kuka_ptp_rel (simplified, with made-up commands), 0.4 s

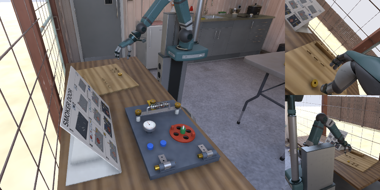R joints 83 15 122 -5 -2, 140 -536 150, 0 -18 -98, 14 -97 18, 59, tips 15 8 124, 24 83 126, 6 82 125. Torso joints 630. Base. Camera 1303 -786 581, -80 28 -53, 32 95 1

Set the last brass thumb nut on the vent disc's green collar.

PTP_REL {A1 1.02, A2 8.84, A3 -7.55, A4 6.22, A5 1.06}
GRIP(40.7)
SET_thumb({thumb_x 0.1, thumb_y 1.6, thumb_z -0.1})
SET_index({index_x 0.0, index_y -3.0, index_z 0.1})
SET_middle({middle_x 0.0, middle_y -2.5, middle_z 0.1})
